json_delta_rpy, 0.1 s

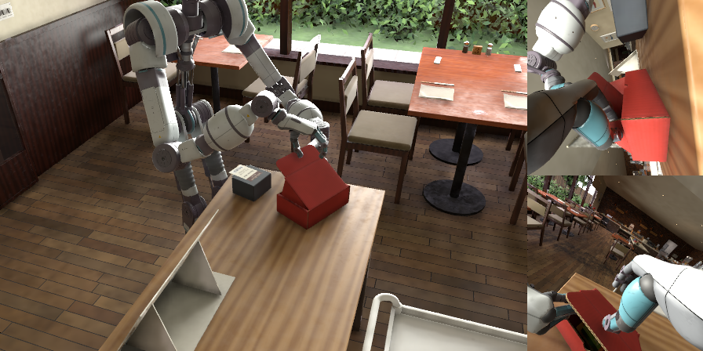R 684 4 219, 24 15 -96, 89 36 28, 68, tips 21 14 153, 30 102 155, 6 102 155. L 688 81 106, 91 -33 -25, 24 91 -35, 0, tips 21 -38 152, 29 -56 153, 5 -61 154. Base. Camera 1636 -1202 1111, -59 59 -54, 71 70 -1

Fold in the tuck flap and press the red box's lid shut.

{"right": {"position": {"x": -1.8, "y": -2.1, "z": -0.6}, "rotation": {"roll": -0.1, "pitch": 0.0, "yaw": -1.4}}, "left": {"position": {"x": 0.3, "y": 1.0, "z": 0.5}, "thumb": {"thumb_x": -1.6, "thumb_y": 5.0, "thumb_z": 1.0}, "index": {"index_x": 0.0, "index_y": -2.5, "index_z": 1.0}, "middle": {"middle_x": -0.4, "middle_y": -3.0, "middle_z": 1.5}}}
